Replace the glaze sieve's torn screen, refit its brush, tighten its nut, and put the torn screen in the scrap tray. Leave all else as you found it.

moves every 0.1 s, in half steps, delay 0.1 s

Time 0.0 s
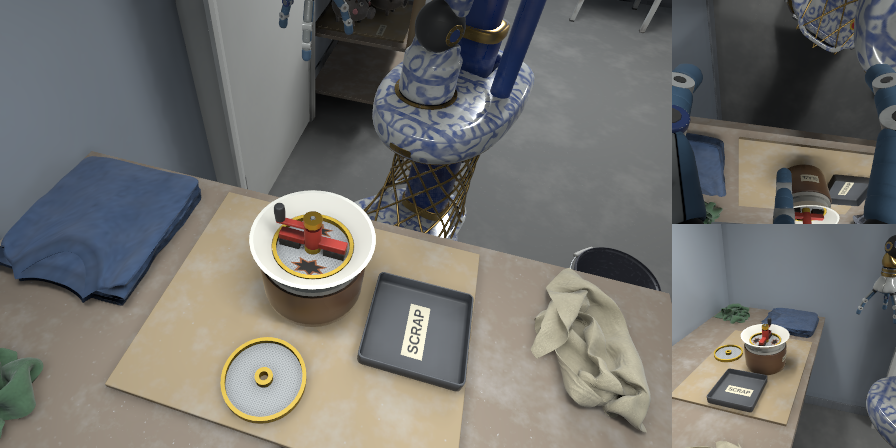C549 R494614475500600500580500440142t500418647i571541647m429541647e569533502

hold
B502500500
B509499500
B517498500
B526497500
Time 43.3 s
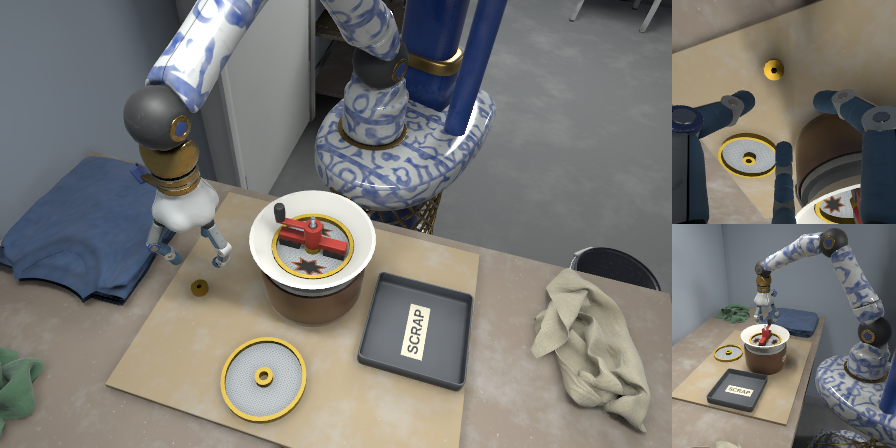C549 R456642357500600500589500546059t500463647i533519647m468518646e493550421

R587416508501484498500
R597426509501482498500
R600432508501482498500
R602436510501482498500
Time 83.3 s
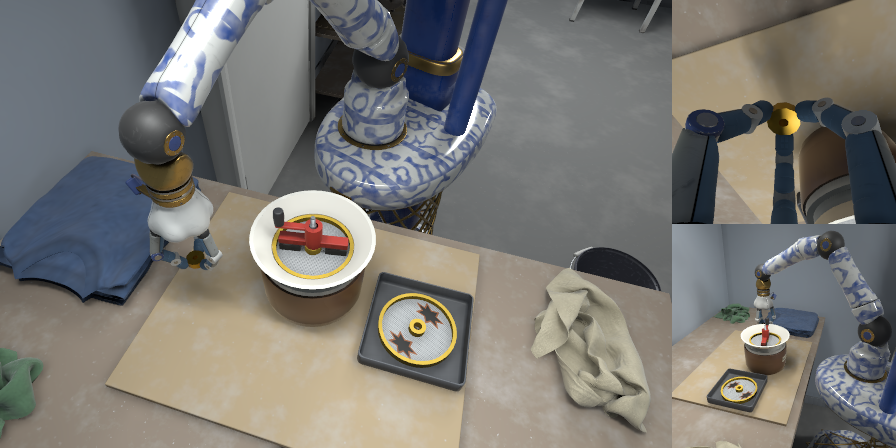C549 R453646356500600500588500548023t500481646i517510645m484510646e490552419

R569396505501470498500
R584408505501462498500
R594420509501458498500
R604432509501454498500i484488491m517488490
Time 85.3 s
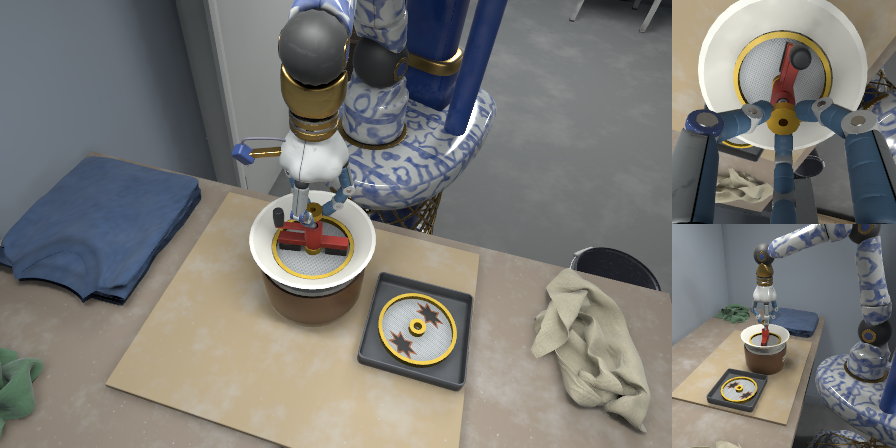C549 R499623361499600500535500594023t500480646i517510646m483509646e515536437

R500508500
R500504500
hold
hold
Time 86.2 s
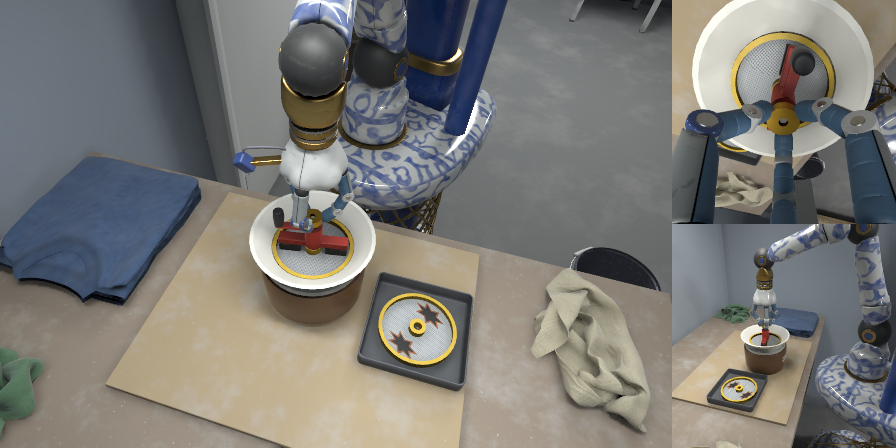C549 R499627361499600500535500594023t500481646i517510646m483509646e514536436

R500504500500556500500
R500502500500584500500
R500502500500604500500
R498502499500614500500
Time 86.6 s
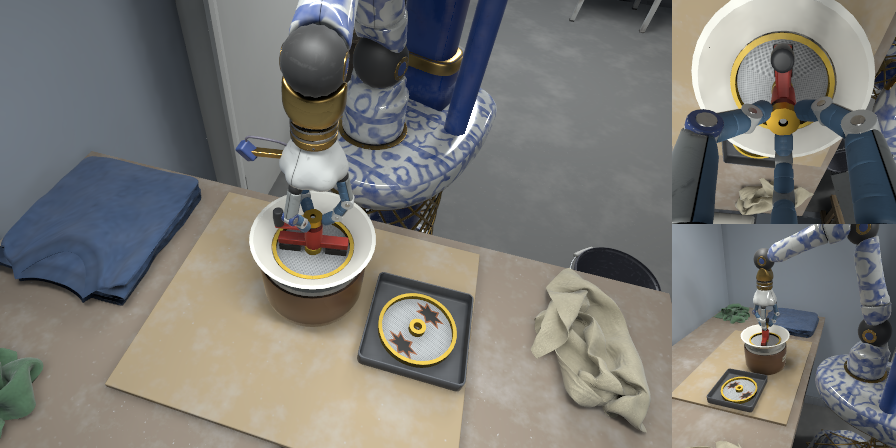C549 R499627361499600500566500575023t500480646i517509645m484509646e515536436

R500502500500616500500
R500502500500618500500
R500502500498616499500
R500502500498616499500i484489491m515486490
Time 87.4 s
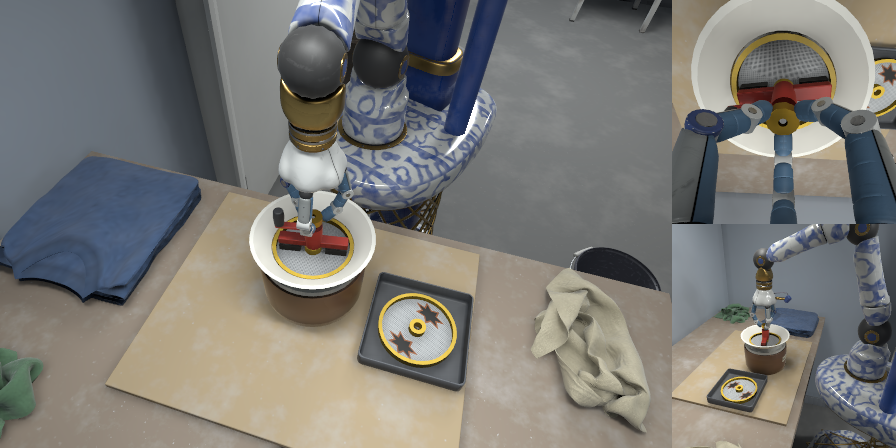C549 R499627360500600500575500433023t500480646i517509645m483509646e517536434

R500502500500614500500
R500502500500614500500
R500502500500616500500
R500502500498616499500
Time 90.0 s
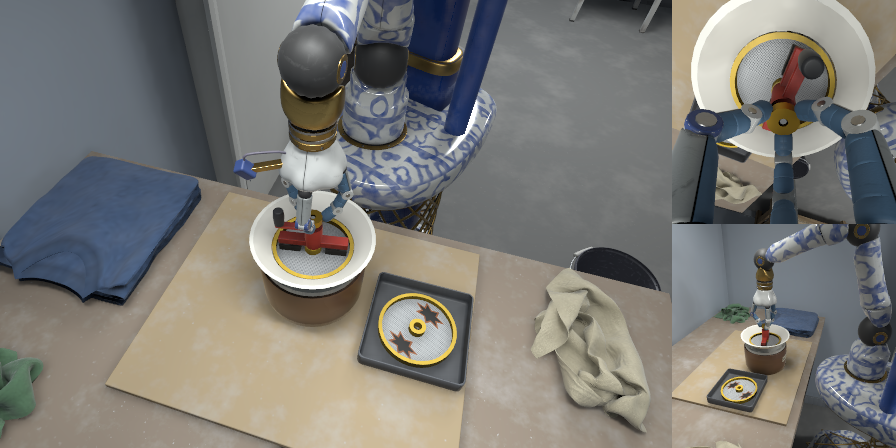C549 R499627361500600500523500597024t500480646i517510646m483509646e525536432

R500496500500498500500t500498499i501501499m499501499
R498492499500490500500t500498500i502501500m498501500
R498488499500476500500t500498500
R500492500500452500500m498500500
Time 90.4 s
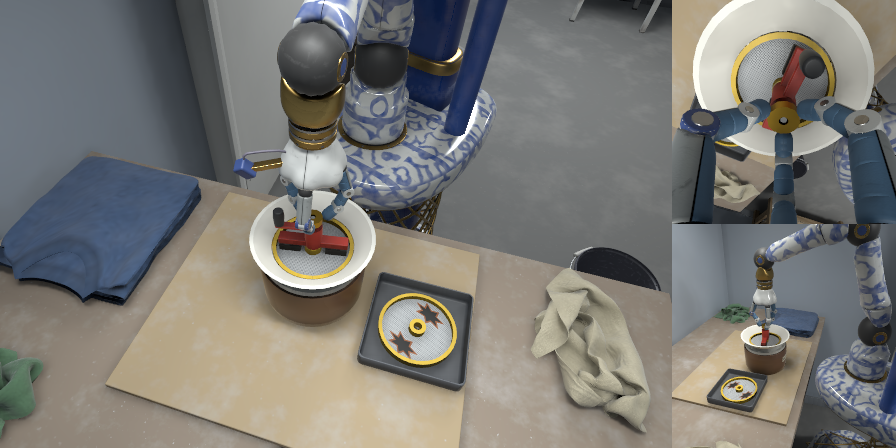C549 R499626361500600500520500598029t500478646i519511646m481511646e525536433

R500498500500428500500m499500500
R500500500500402500500t500499500i501501500m499501500
R498500499500386500500t500499500i502501500m499501500
R498498499500380500500t500499500m499501500
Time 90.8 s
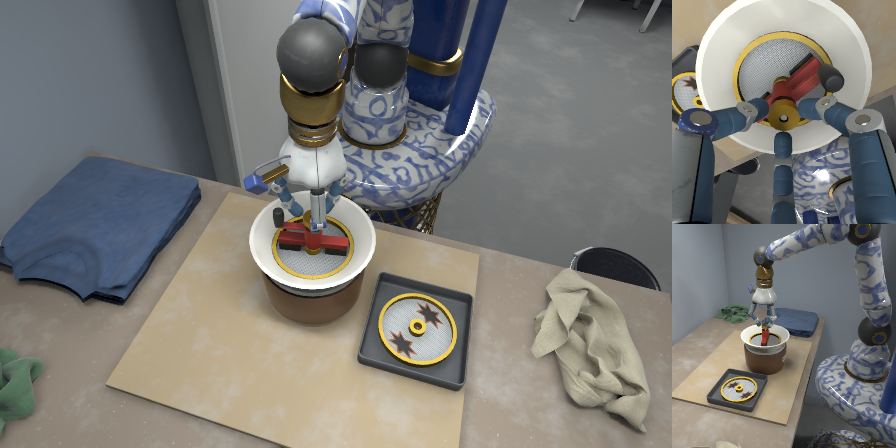C549 R499625361500600500481500598031t500476646i520511646m479511646e524536433

R500500500500380500500m499501500
R500500500500380500500
R500500500500378500500
R501498498500378500500t500499500
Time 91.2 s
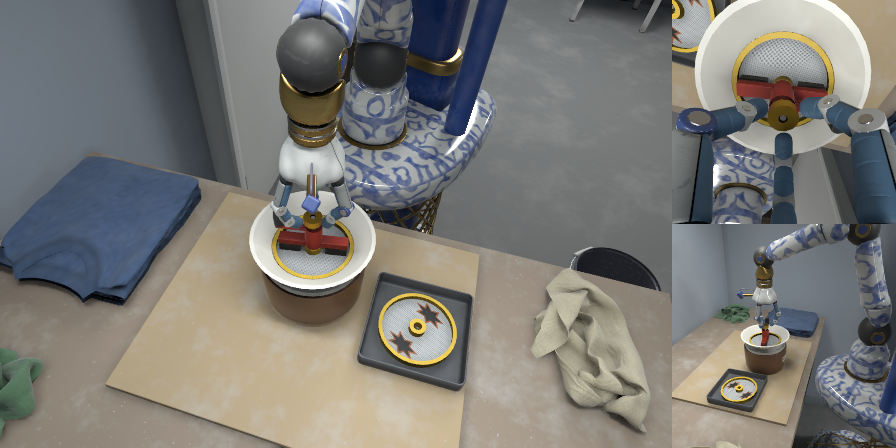C549 R499625360500600500408500538034t500475646i522512646m478512646e523536434

R503500500500380500500
R502500501500380500500
R500500500500378500500
R500498500500378500500
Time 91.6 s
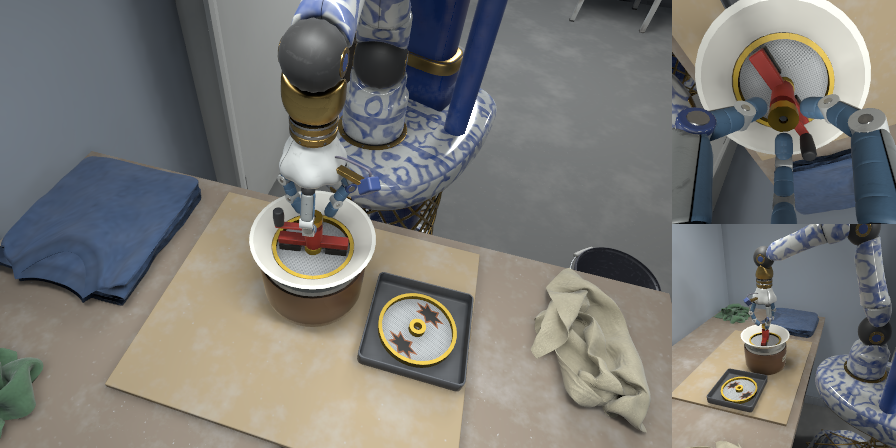C549 R499625360500600499412500452035t500474646i522512646m478512646e522536434

R500500500500380500500
R502500501502380501500
R502500501502380501500
R500500500501378498500
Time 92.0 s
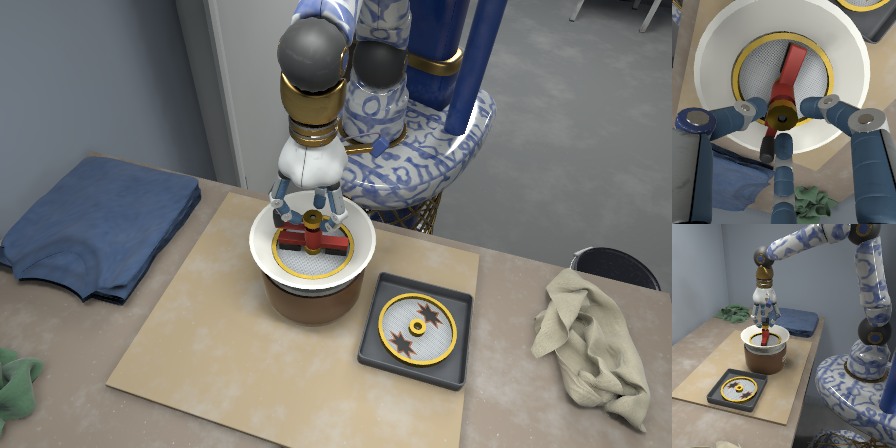C549 R499625360500600499471499404035t500474646i522512646m478512646e521536435

R499500502501378498500
R499500502500378500500
R502498501500380500500
R500498500500380500500
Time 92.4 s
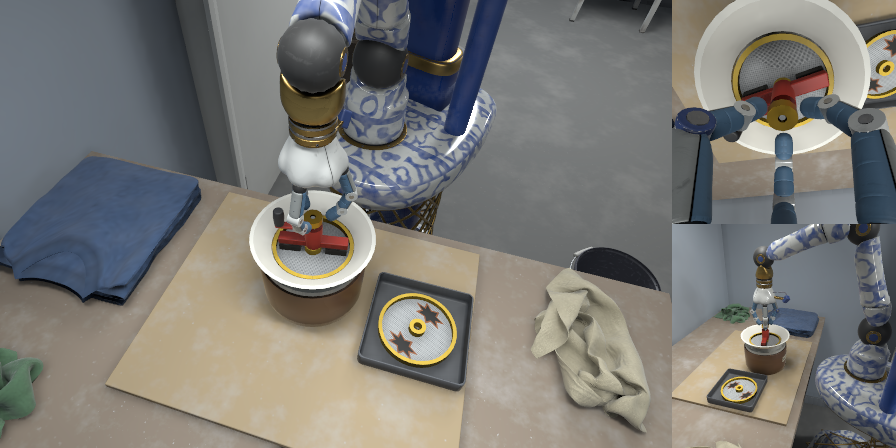C549 R499625361500600500565500424035t500474646i522512646m478512646e519536435

R500500500500380500500
R499500502500380500500
R499500502500378500500
R498500499500378500500
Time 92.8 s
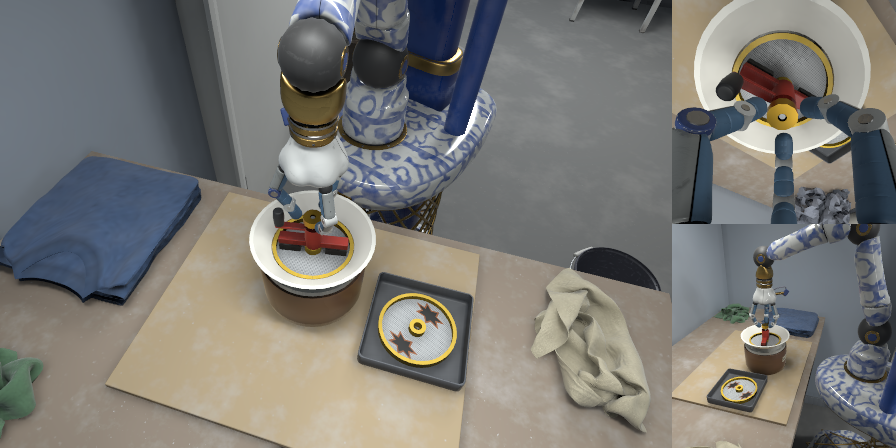C549 R499625361500600500600500502035t500474646i522512646m478512646e518536435

R500500500500378500500
R500500500500380500500
R499500502500392500500
R498500499500432500500
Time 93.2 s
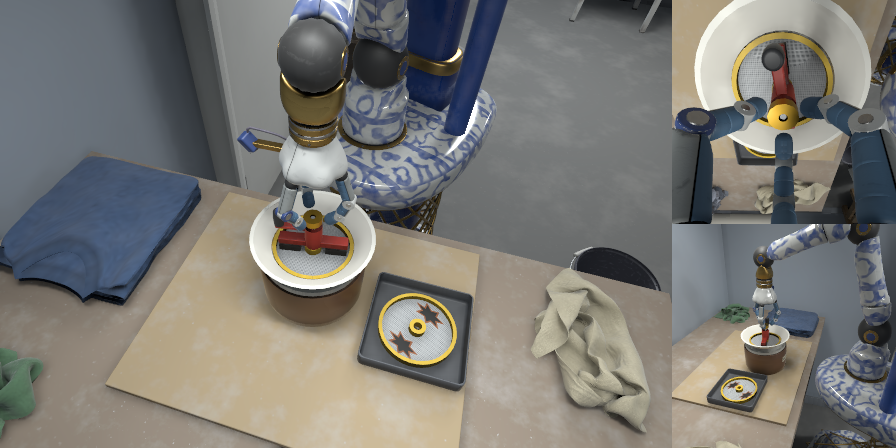C549 R499625361500600500561500579035t500474646i522512646m478512646e517536435

hold
R500498500
hold
R499500502500500500500
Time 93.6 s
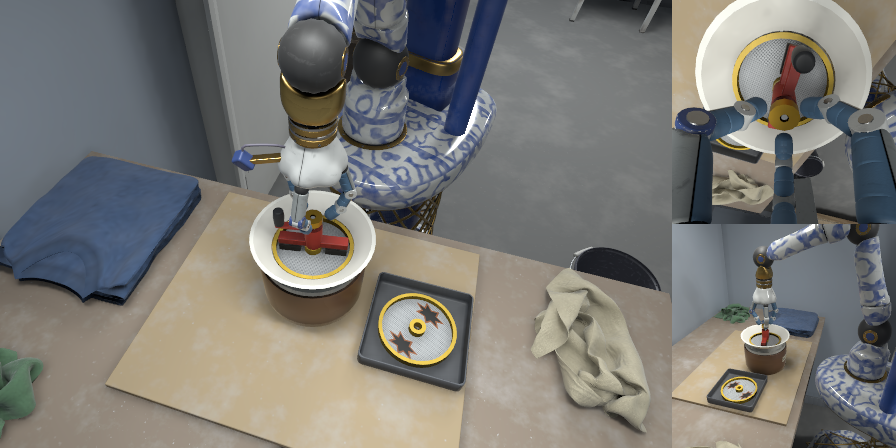C549 R499625361500600500535500594035t500474646i522512646m478512646e516536436

hold
R500502500t500504500i497498500m504498500
R500506500
R500508500t500504500
Rt500504500i497498500m503498500
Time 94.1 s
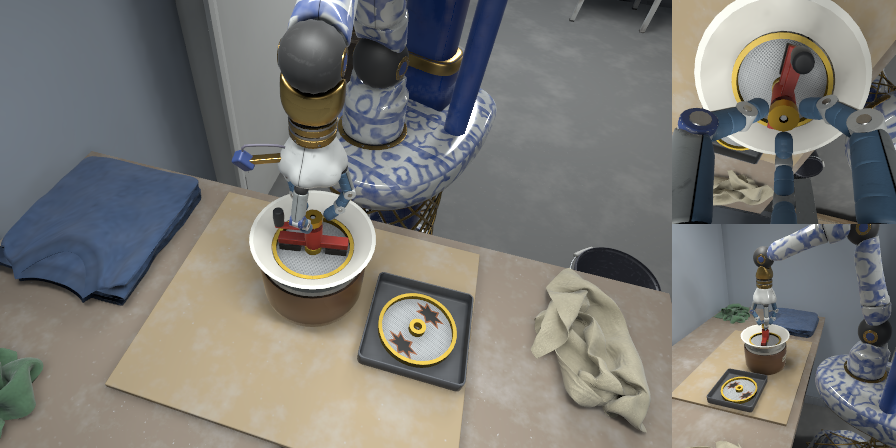C549 R499626361500600500535500594030t500477646i520511646m480511646e516536435

R499502502500506500500t500501499i498499499m503498499
R499502502500514500500t500505498i492496497m509495496
R500502500500536500500t500508496i489494495m512493494
R500500500500560500500t500510496i488494494m513492493
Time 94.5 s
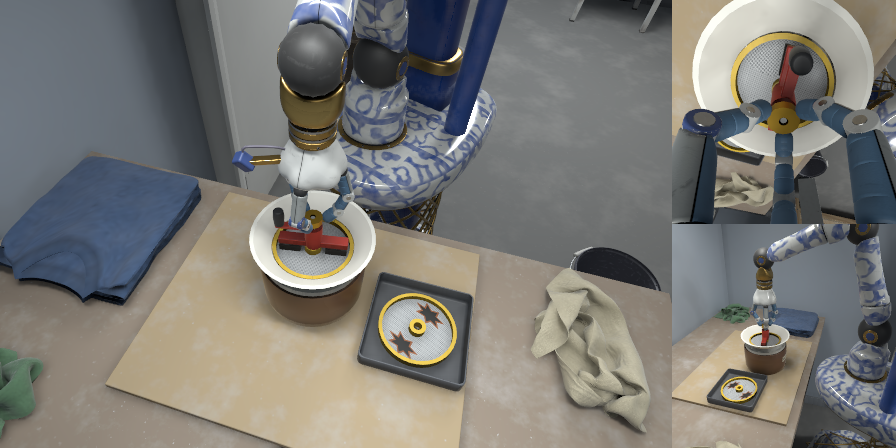C549 R499626361500600500539500592026t500479646i518510646m482511646e516536435

R500500500500586500500
R500500500500606500500t500510496i488494494m513491493
R500500500500618500500t500511495i486493493m515490492
R502500501500620500500t500513494i484492491m517489490
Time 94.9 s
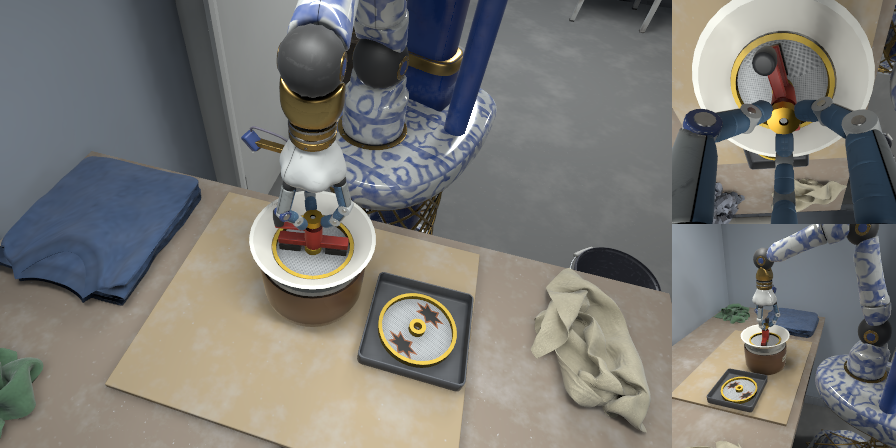C549 R499627361500600500578500563024t500480645i517509645m483510646e517536435

R502500501500622500500i483491491
R502500501500622500500
R500498500500620500500
R500498500500620500500
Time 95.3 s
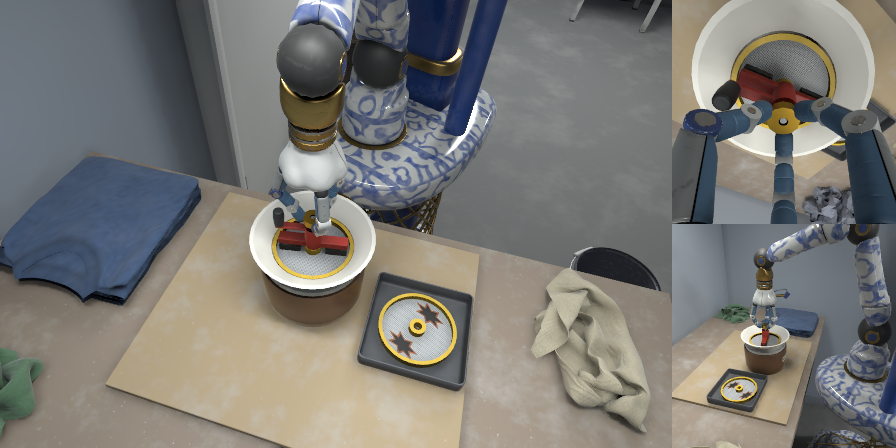C549 R499627361500600500595500469023t500480646i517509645m483510645e518536435

R500500500500622500500
R500500500500622500500
R500500500500620500500
R500500500500620500500
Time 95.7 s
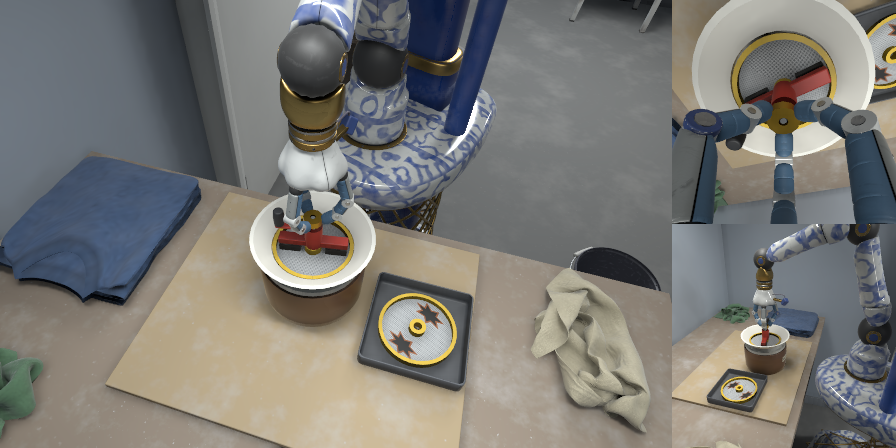C549 R499627360500600500536500407023t500480645i517509645m483510645e519536434

R500498500500622500500
R500500500500622500500
R500500500500622500500
R500498500500620500500
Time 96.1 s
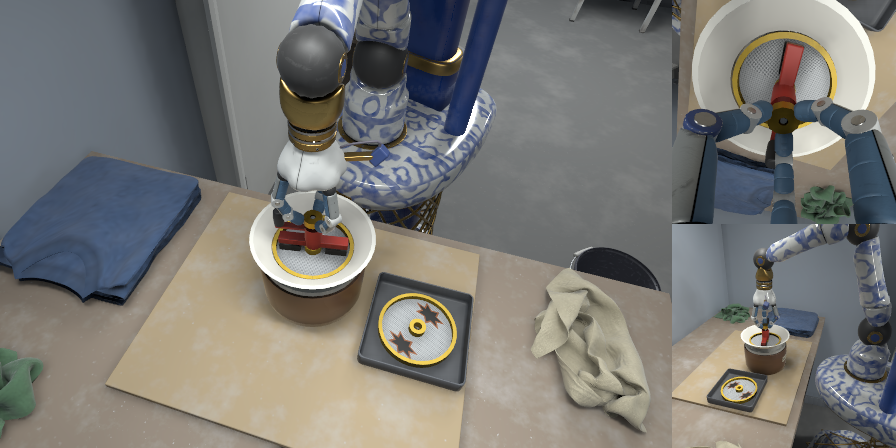C549 R499627360500600500450500413023t500480645i517509645m483510645e521536434

R501500498499620502500
R500500500499622502500
R500498500498622499500
R498500499498622499500
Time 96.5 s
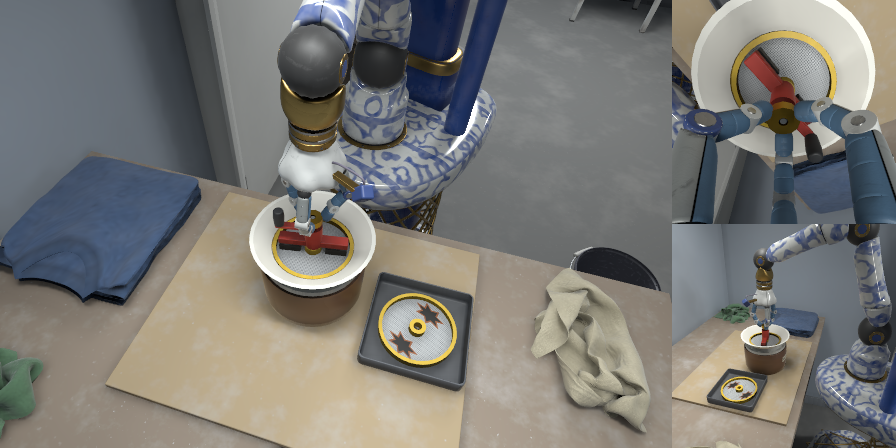C549 R499627361500600500404500473023t500480645i516509645m483510645e522536433

R500500500500622500500i485491491m517488490
R500500500502622501500e515500494
R498500499500622500500
R500498500499622502500
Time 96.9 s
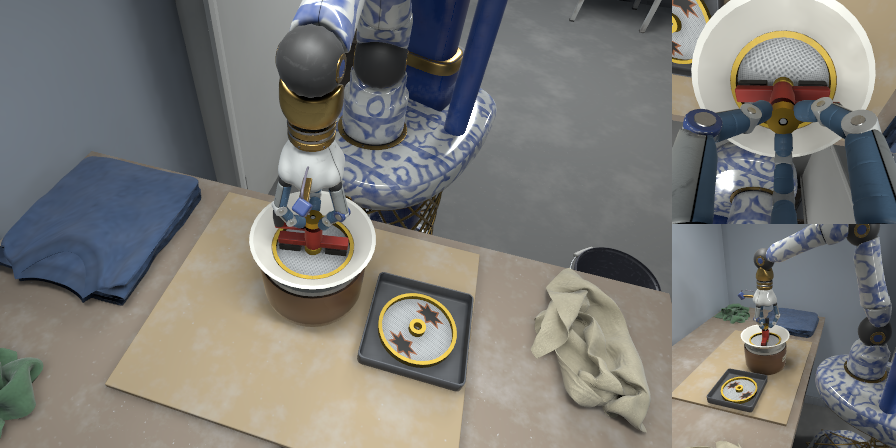C549 R499627361500600500425500566023t500480645i517509645m483509645e524536433

R500500500499620502500
R500500500502620501500
R498498499500590500500
R498500499500542500500
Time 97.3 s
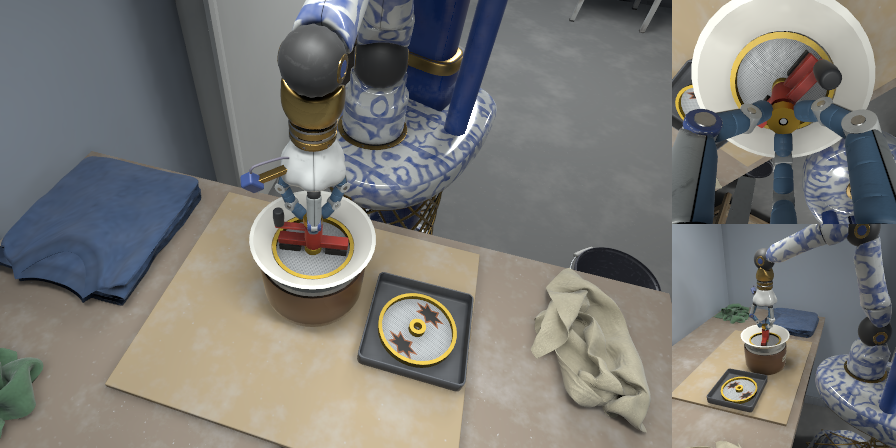C549 R499627361500600500504500600023t500480645i517509645m483509645e525536432

R499500502500512500500
R498498499
hold
Ri485491492m516489491
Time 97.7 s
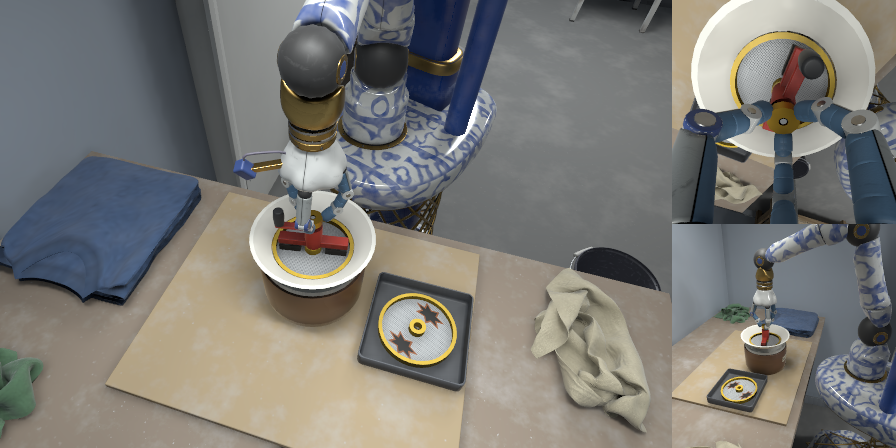C549 R499627361500600500523500597023t500480645i517509645m483509645e526536432

Rt500506497i493496496m508495496
Rt500499500i500499500m500500501
R500496500i501500500m499500500
R499494502t500498500i501501500m499500500
R500494500500494500500i501501500m499500499
R500494500500486500500t500499500
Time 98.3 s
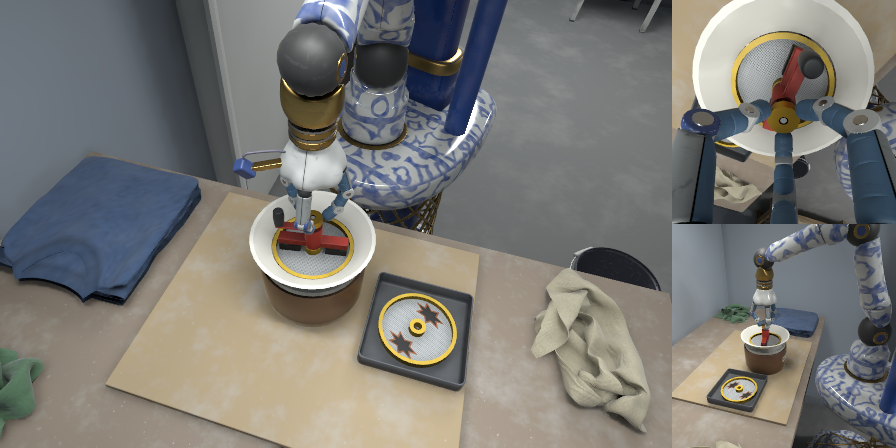C549 R499626361500600500523500597027t500478646i518510646m480511646e526536432

R500496500500464500500
R499498502500438500500
R497500500500414500500t500499500i501501500m499501500
R500500500500394500500t500498501i502501501m498502501
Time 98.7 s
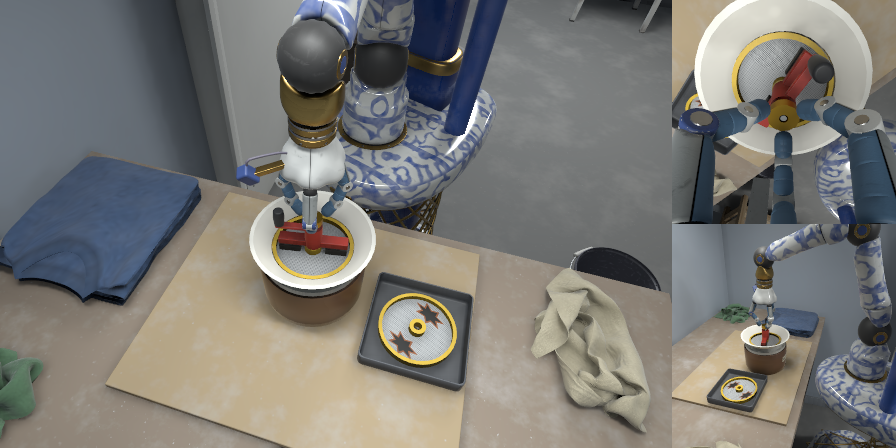C549 R499626361500600500504500600028t500478646i519511645m480511646e525536433

R501500498500384500500
R501500498500380500500t500498501i502501501
R498500499500380500500
R500500500500378500500
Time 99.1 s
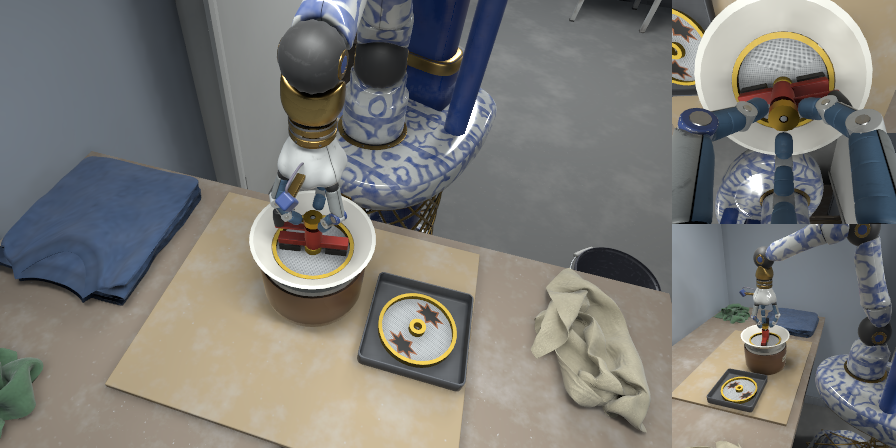C549 R499626360500600500425500566033t500476647i521512646m479512646e524536433

R500500500500378500500i501501500
R500500500500378500500
R500498500500380500500
R500498500500380500500
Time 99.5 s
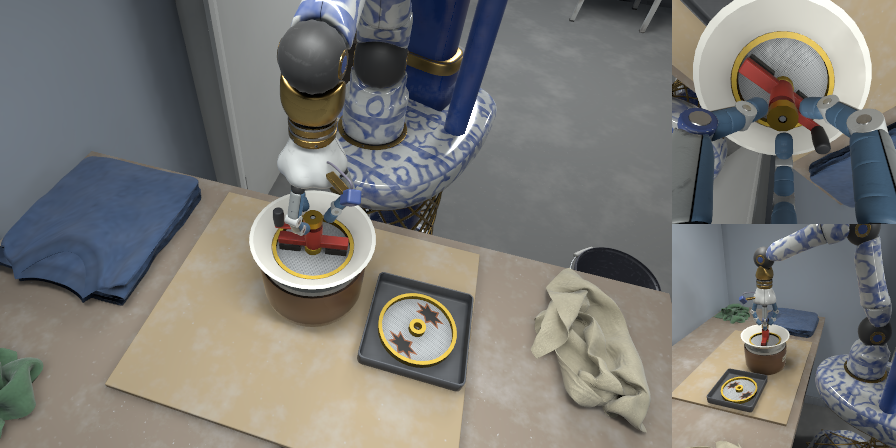C549 R499626360500600499401500483034t500475647i522512647m479512646e523536434

R500500500501378498500
R500500500501378498500
R502500501500378500500
R502500501500380500500
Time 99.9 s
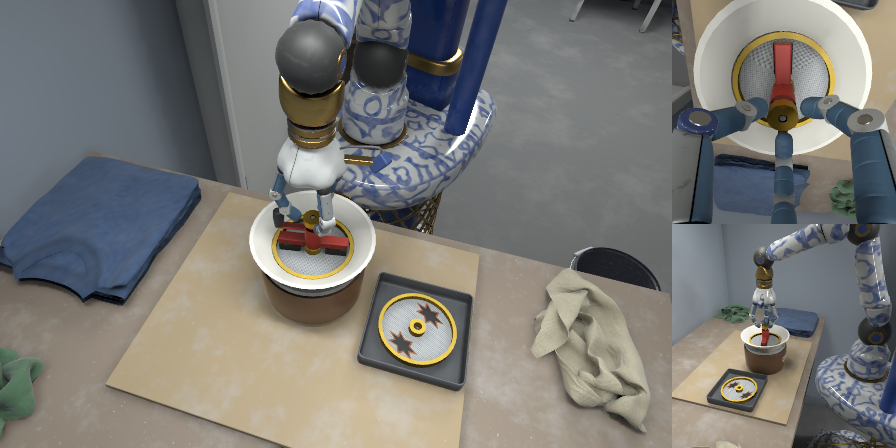C549 R499626360500600500442500419034t500475647i522513646m479512646e521536434

R502500501500380500500
R500500500500378500500
R500498500500380500500
R500500500500380500500
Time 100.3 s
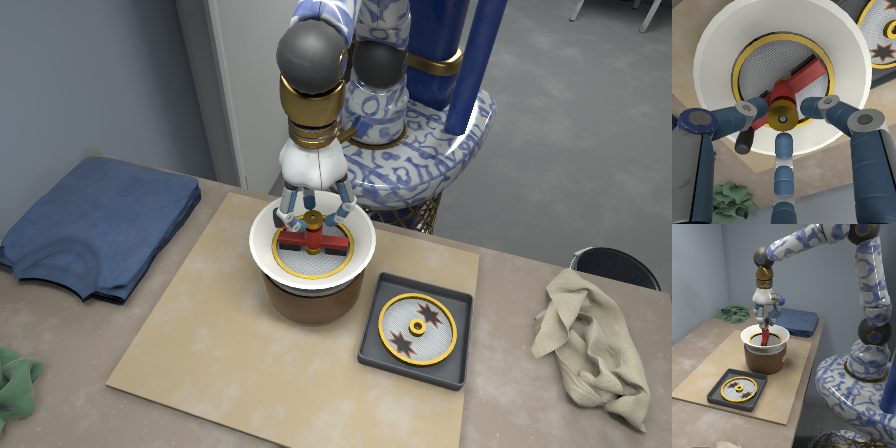C549 R499626360501600500537500407034t500475647i522513647m479512646e520536434

R499500502500378500500
R499500502500378500500
R502500501500380500500
R500500500500380500500
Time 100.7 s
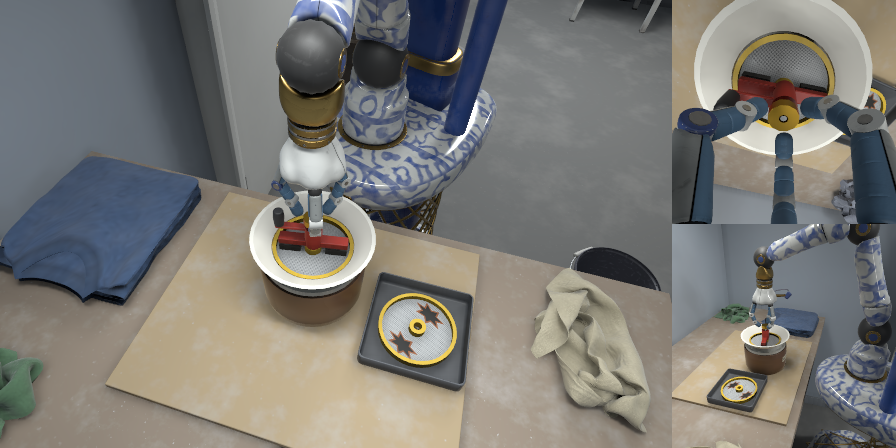C549 R499626361501600500592500460034t500475647i522513647m479512646e519536435

R499498502500378500500
R499498502500380500500
R500500500500378500500
R498500499500380500500
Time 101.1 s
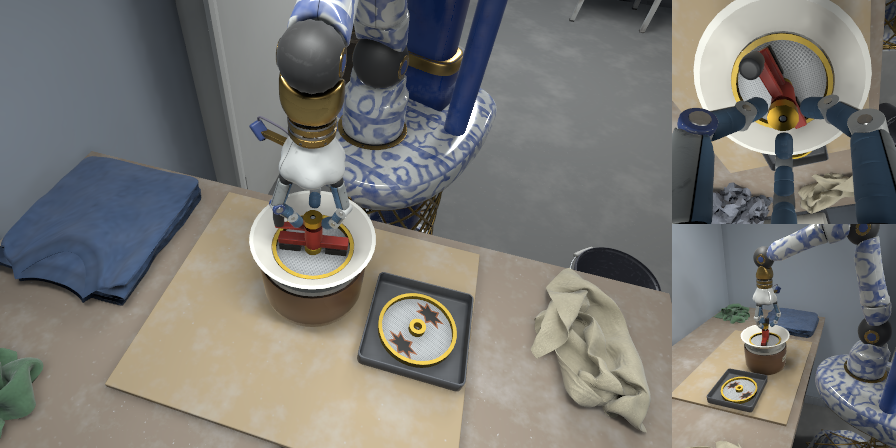C549 R499626361500600501584499555034t500475647i522513647m479512646e517536435

R498500499500410500500
R500500500500456500500
hold
hold
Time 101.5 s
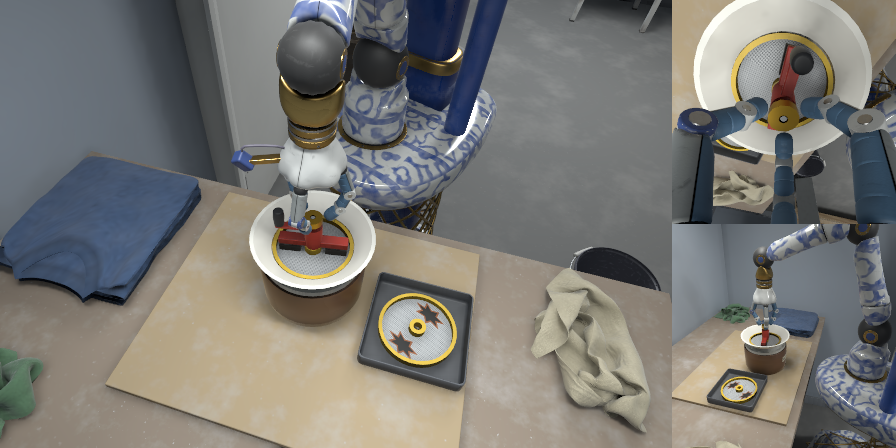C549 R499626361500600501535499594034t500475647i522513647m479512646e516536435

R499502502t500504500i497498500m503498500
R499506502t500505500i496498500m504498500
R500506500t500505500i496498500
R500504500500502500500t500501500i499499500m501499500
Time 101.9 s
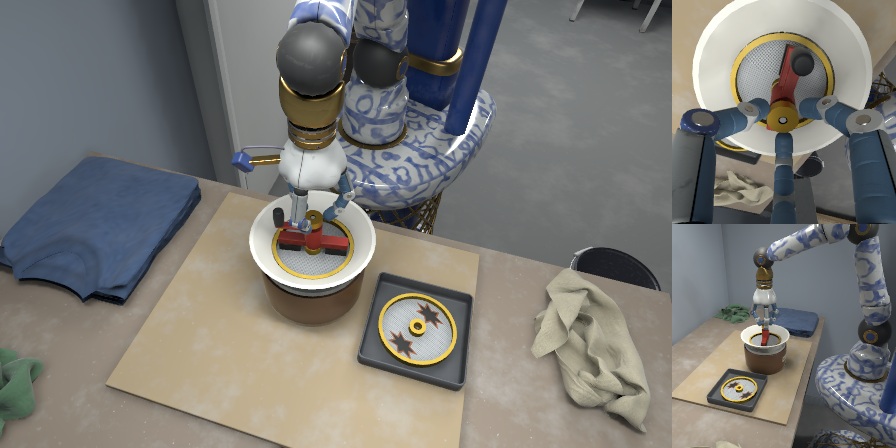C549 R499626361500600501535499594030t500478647i520512647m480511647e516536435

R502502501500510500500t500505497i494497497m507496497
R500500503500522500500t500509495i489494494m512493494
R499500502500544500500t500512494i487492493m514492492
R499500502500570500500m513492493
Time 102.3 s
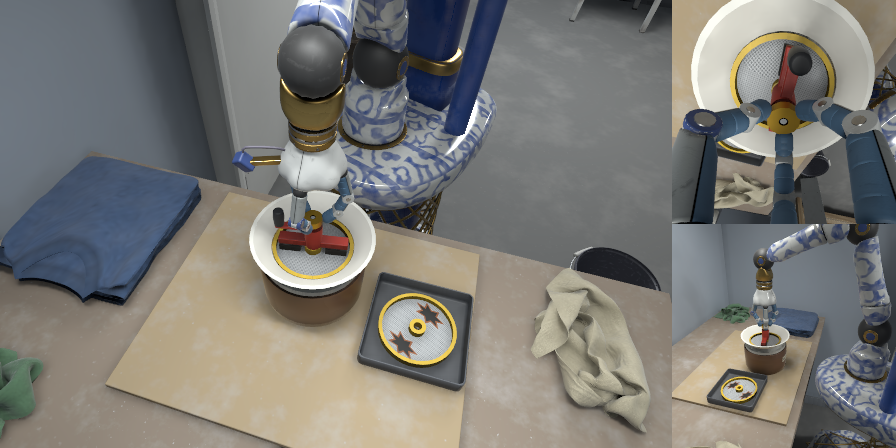C549 R499627361500600501542499591025t500479646i517510645m483510646e516536435

R499498502499596502500t500513494i486492493m514491492
R502498501499612502500t500514494i484492492m516490491
R502498501500620500500t500515493i483491491m517489490
R500498500500622500500i484491491
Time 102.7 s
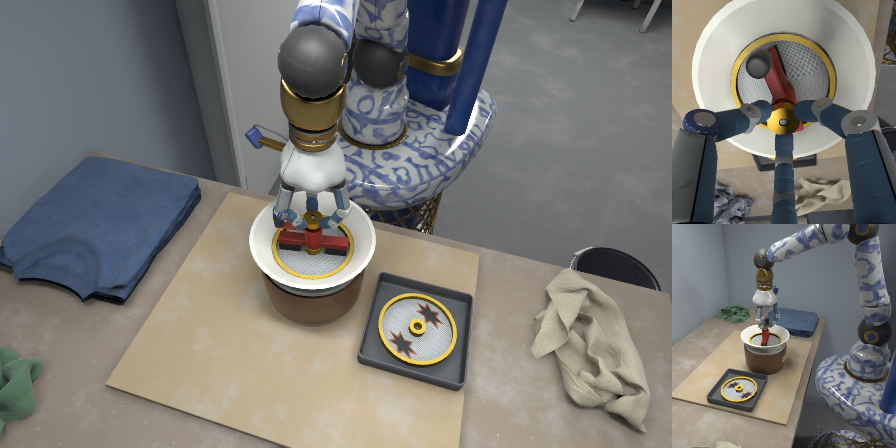C549 R499627361500600500583500556024t500480646i517509645m483510646e517536435

R500498500500622500500
R500498500500620500500
R500498500500620500500
R500498500500622500500
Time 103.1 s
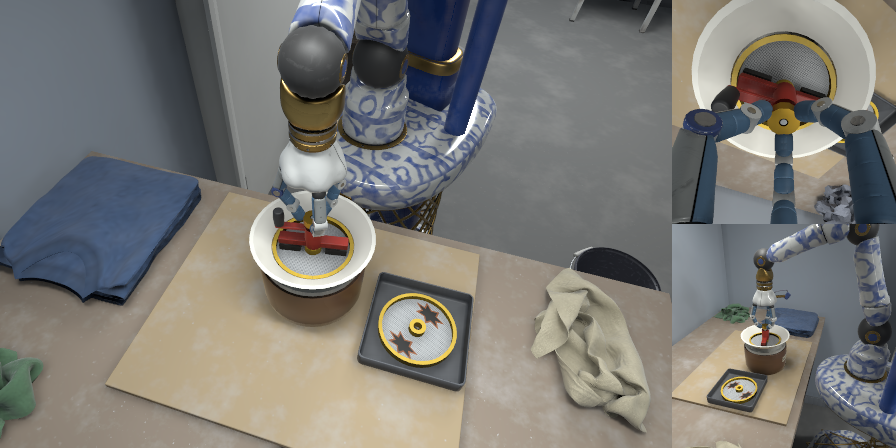C549 R499627361500600500592500461023t500480646i516509645m483510645e518536434

R500498500500622500500
R500498500500622500500
R500498500500622500500
R500498500500622500500
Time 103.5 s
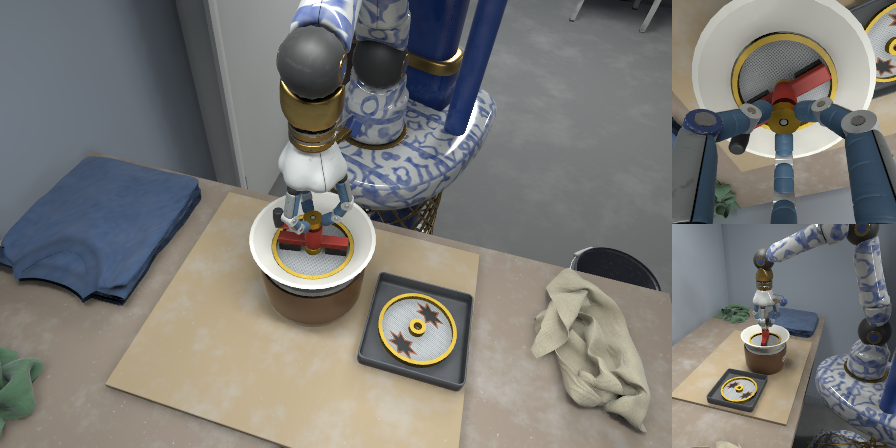C549 R499627361500600500528500404023t500480646i516509645m483510645e520536434

R500498500500622500500
R500498500499620502500
R500498500499622502500
R500498500500622500500
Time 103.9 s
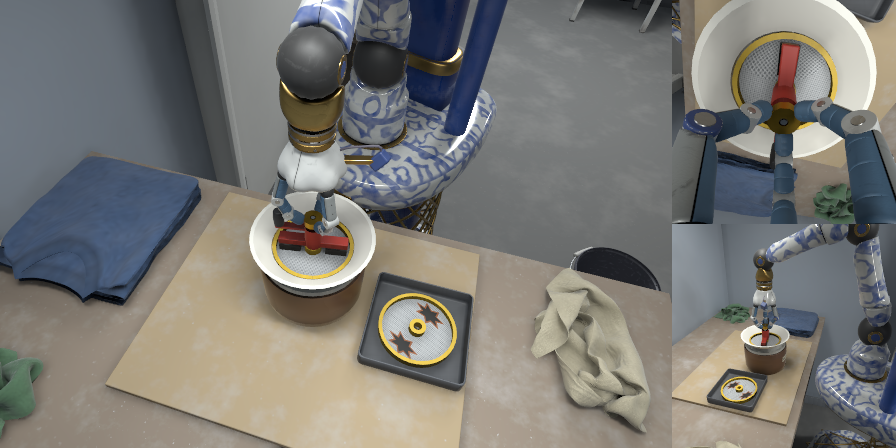C549 R499627361500600500443500418023t500480646i517509645m483510645e521536434

R498498499500620500500
R498498499500620500500
R500498500499622502500
R500498500499622502500
